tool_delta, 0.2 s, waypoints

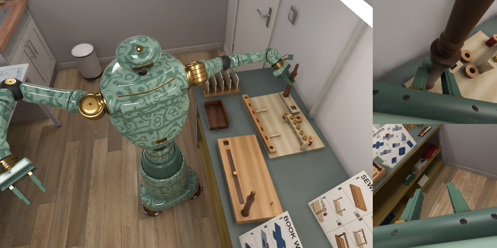R -542 780 325, 64 53 -56, -66 0 -75, 46. L 580 1028 1103, 64 61 -48, -60 0 -80, 24. Base. Camera 1173, -3 79 62, 100 4 0

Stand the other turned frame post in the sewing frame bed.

R500500500 L500500500500500500490 B500500500
